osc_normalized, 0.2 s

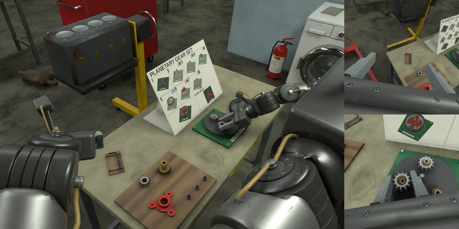R 471 -240 61, 62 45 -64, 58 -81 0, 39. L 491 382 403, 72 -40 -56, -53 -84 -8, 110. Base. Camera 45 527 821, 53 -56 -64, -72 -69 1

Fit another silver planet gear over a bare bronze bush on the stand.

[0.001, -0.001, -0.047, 0.000, 0.000, 0.000, 1.00, 0.000, 0.000, 0.000, 0.000, 0.000, 0.000, -1.00, 0.000, 0.000, 0.000]
